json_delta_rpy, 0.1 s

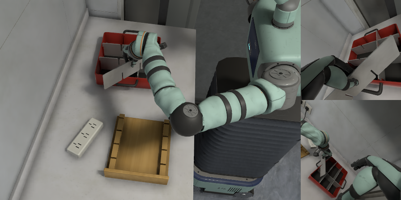R 349 -64 483, 0 0 -100, 100 0 0, 81, tips 13 -10 103, 18 89 104, 3 90 105. L 555 50 176, -4 0 -100, -72 69 3, 0, tips 13 -34 104, 20 -45 105, 5 -45 105. Base. Camera 462 786 964, 0 -59 -81, -99 -10 7

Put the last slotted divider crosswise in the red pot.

{"left": {"position": {"x": 6.5, "y": -14.6, "z": 0.4}, "rotation": {"roll": 0.3, "pitch": -0.4, "yaw": 4.1}}}
